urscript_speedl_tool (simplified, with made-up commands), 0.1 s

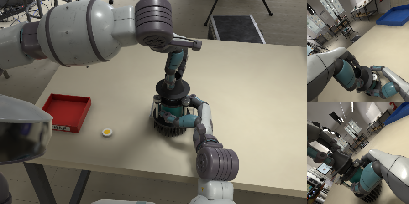R 61 673 734, -76 20 62, 63 -2 77, 58, tips 24 19 153, 30 97 154, 6 98 154. L 59 557 736, 0 100 0, -33 0 -94, 38, tips 21 -27 153, 31 -86 154, 6 -86 154. Base. Camera 746, 0 66 75, 100 0 0

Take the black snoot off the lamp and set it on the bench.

right: speedl(in_tool([-0.007, 0.002, 0.004, 0.00, 0.00, 0.00]), a=5)
right: rq_move(162)
right: set_thumb([0.000, 0.000, 0.000])
right: set_index([0.000, 0.000, 0.000])
right: set_middle([0.000, 0.000, 0.000])
left: speedl(in_tool([-0.003, -0.001, -0.061, 0.00, 0.00, 0.00]), a=5)
left: rq_move(205)
left: set_thumb([0.000, 0.000, 0.000])
left: set_index([0.000, 0.000, 0.000])
left: set_middle([0.000, 0.000, 0.000])
set_base([0.000, 0.000, 0.00])
